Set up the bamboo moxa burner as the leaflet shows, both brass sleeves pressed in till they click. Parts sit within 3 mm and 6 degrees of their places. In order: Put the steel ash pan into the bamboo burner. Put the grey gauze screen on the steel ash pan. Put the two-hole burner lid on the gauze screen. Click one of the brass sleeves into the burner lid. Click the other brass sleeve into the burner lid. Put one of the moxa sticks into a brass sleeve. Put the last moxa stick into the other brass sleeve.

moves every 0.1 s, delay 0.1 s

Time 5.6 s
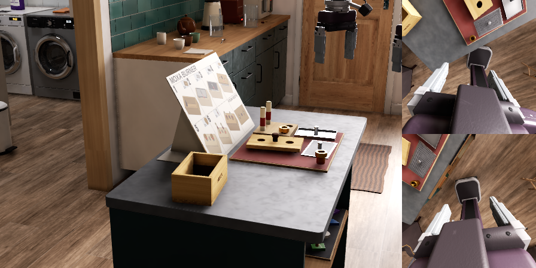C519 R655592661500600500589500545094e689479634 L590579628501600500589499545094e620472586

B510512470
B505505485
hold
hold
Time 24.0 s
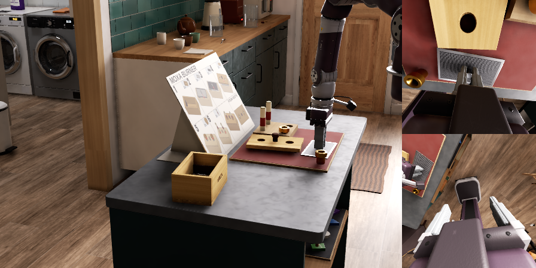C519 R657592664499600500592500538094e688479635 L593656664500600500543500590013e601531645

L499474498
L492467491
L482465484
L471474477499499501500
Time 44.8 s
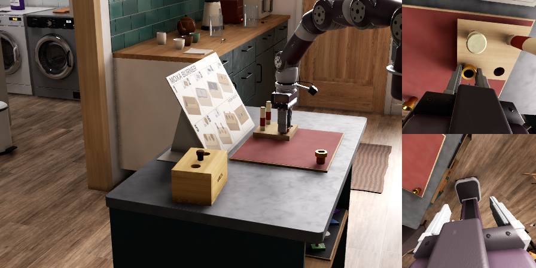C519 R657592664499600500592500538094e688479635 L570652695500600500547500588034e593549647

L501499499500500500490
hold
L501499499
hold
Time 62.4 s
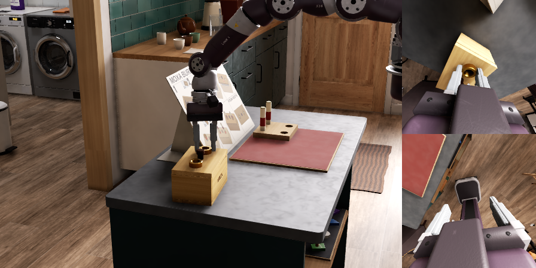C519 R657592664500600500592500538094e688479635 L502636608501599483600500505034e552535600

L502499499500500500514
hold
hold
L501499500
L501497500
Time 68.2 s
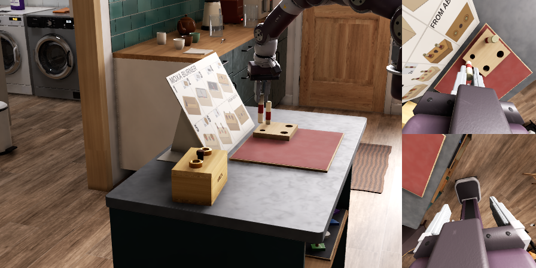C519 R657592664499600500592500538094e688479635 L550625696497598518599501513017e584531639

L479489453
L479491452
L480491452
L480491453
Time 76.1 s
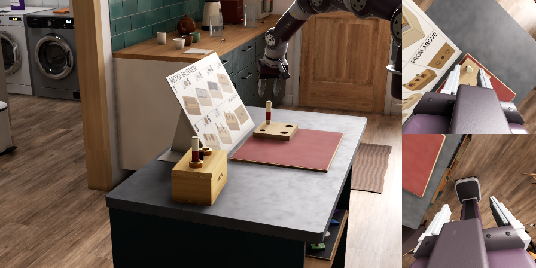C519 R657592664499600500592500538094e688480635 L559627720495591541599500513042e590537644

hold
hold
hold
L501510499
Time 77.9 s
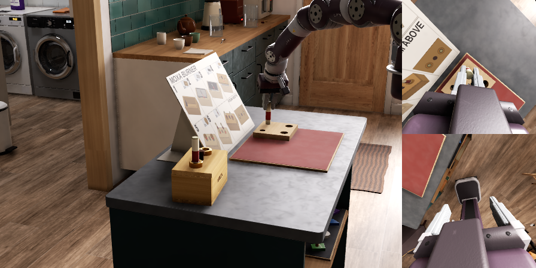C519 R657592664499600500592500538094e688480635 L560639721495590542599500513017e590548645

L501473497
L497466488
L491465477
L485472466
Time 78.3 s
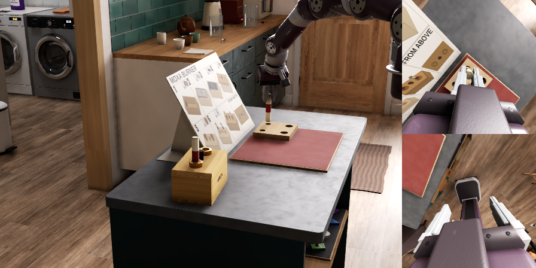C519 R657592664499600500592500538094e688480635 L559630719494590543599500513017e589538644

L482483458
L480490455
L479493454
Re499501501 L479494454e484481478
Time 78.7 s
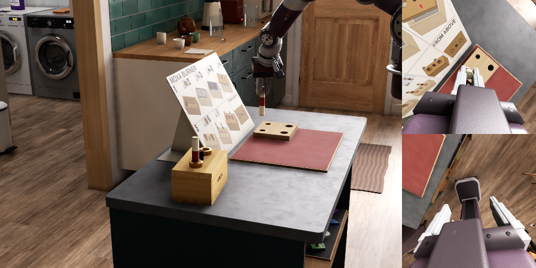C519 R657592664499600500592500538094e688480635 L551621703494590543599500513017e584523635

L480494454
L480493454
L480493454499501500500
L479493454
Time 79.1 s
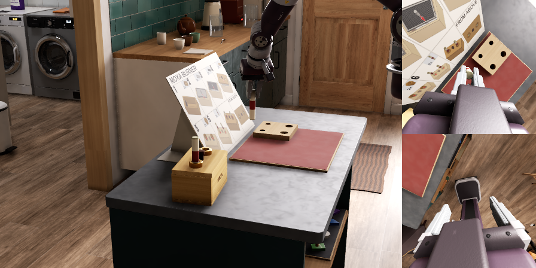C519 R657592664499600500592500538094e688480635 L540619684494590543599500513017e577516624

L479494454
L480494454
L480493454
L480493454
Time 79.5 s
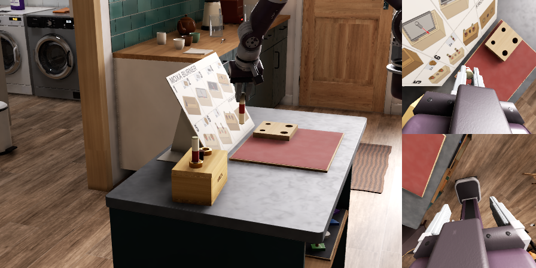C519 R657592664499600500592500538094e688480635 L530616665495590543599500512017e571512613

L480494454
L480493454
L480493454
L480493455
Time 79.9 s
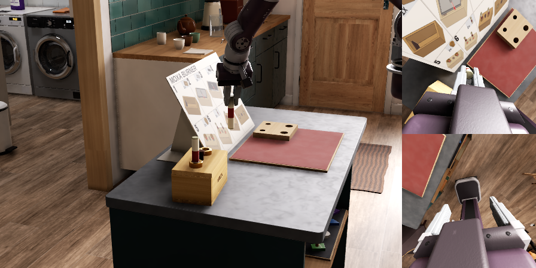C519 R657592664499600500592500538094e688480635 L520613646495590543599500512017e567510601

L479493455
L479493454
L480494454
L481495456
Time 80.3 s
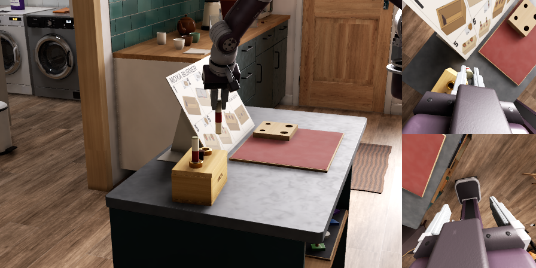C519 R657592664499600500592500538094e688480635 L510611626495590543599500512017e562510590

L483498461
L488503473
L495508486
L499507495
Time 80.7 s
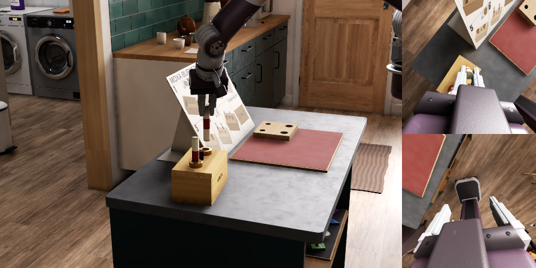C519 R657592664499600500592500538094e688480635 L502610610495590543599499512017e558513581

L500503499
hold
L502499499
hold
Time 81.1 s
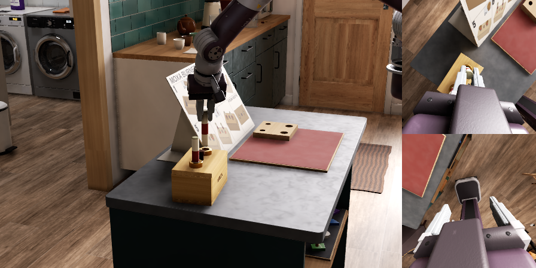C519 R657592664499600500592500538094e688480635 L501613609495590542599500512017e557515580

hold
hold
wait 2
L502499501
hold
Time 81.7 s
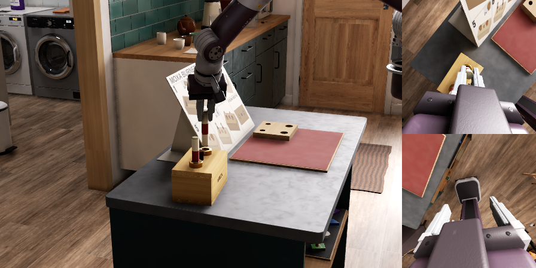C519 R657592664500600500592500538094e688480635 L501613609495590542599500512017e557515580

hold
hold
L501502499
L501505499
L501509499
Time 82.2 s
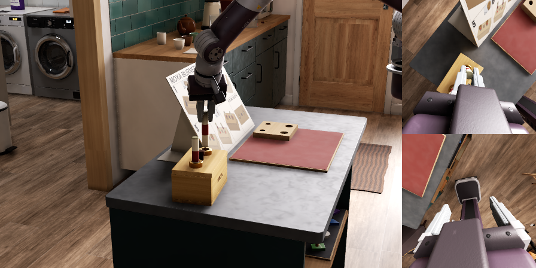C519 R657592664499600500592500538094e688480635 L501614610495590542599500512017e557515580

L502511500
L502515500
L501517500
L501513499
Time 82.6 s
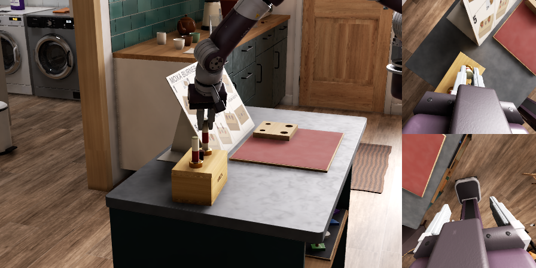C519 R657592664499600500592500538094e688480635 L501620610495591542599500512017e555519580

L501507499
hold
L502500500
hold
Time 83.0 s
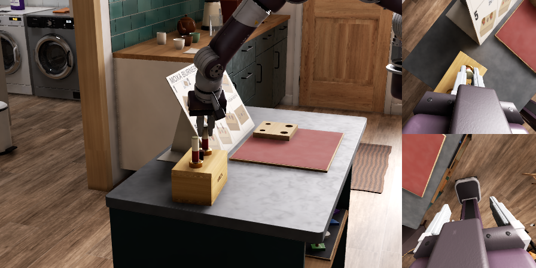C519 R657592664500600500592500538094e688480635 L501624609495590542599500512017e554523580

hold
hold
L501499499500500500519
hold
hold
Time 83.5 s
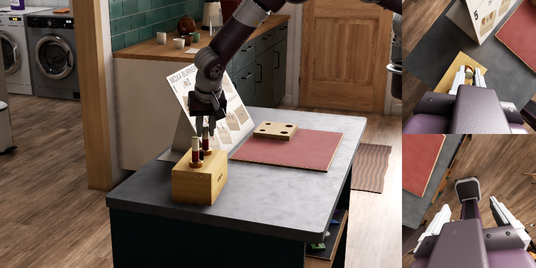C519 R657592664500600500592500538094e688480635 L501624609495591542599500512035e554523580

hold
L502492500
L502481500
L507472499
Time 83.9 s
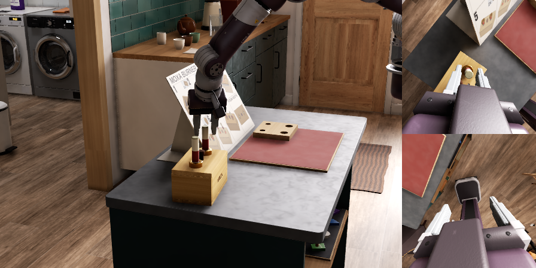C519 R657592664500600500592500538094e688480635 L501622610495591542599500512036e554522580

L515465497499500500500
L523468495495500500518
L529478493489500498500
L534487492485500497527
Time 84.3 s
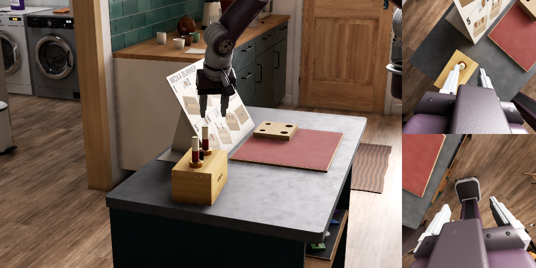C519 R657592664500600500592500538094e688480635 L508609608494593537599501513054e561509580

L540491491483500497500
L545492489483500497515
L546492489483500497500
L540492490485500497508
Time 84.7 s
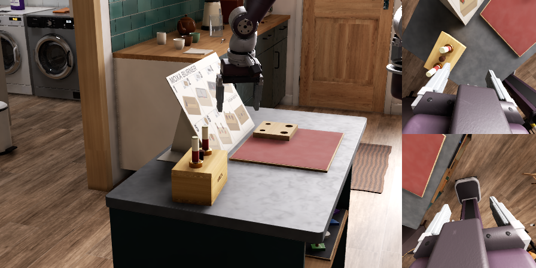C519 R657592664500600500592500538094e688480635 L525605603497599514599501513086e571497585

L531494492489501497500
L519497495493501498500
L508499498497500499500
hold
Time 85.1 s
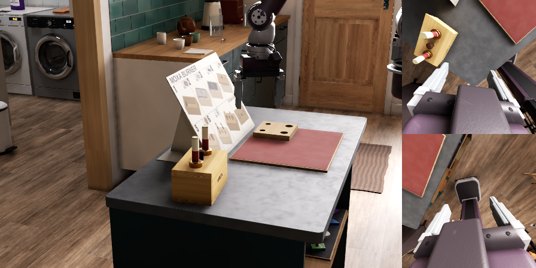C519 R657592664500600500592500538094e688480635 L536603600499600500599501512094e578491588

L502499499
hold
hold
hold
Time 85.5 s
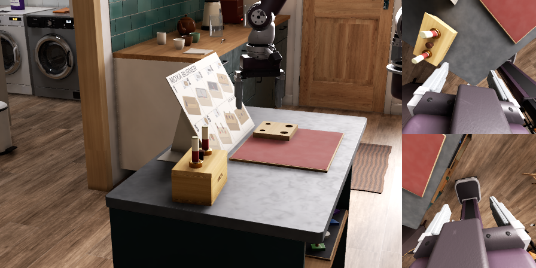C519 R657592664500600500592500538094e688480635 L536603600499600500599500512094e578491588

hold
hold
hold
hold
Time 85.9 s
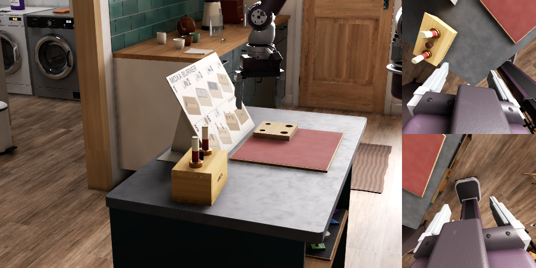C519 R657592664500600500592500538094e688480635 L536603600500600500599500512094e578491588

hold
hold
hold
hold
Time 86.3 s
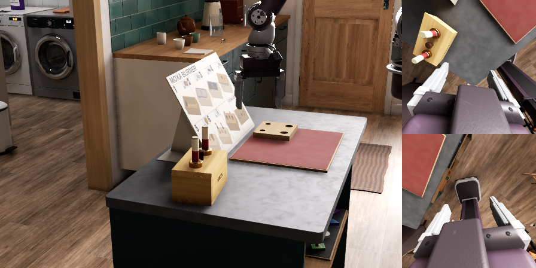C519 R657592664500600500592500538094e688480635 L536603600500600500599500512094e578491588

done
